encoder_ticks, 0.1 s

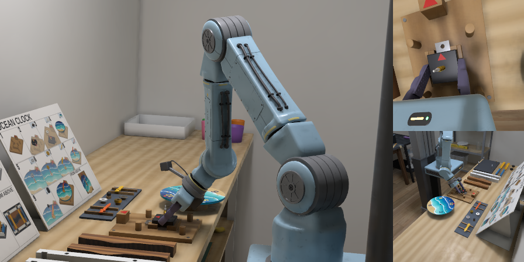R joints 43 42 -12 131 102 49 5, 409 -301 36, 64 0 -77, -1 -100 -1, 55. Torso joints 507. Base. Camera 118 1311 534, 14 -98 -17, -99 -15 5
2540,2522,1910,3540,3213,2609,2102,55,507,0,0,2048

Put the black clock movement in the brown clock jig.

2539,2531,1909,3539,3220,2615,2092,45,507,0,0,2048
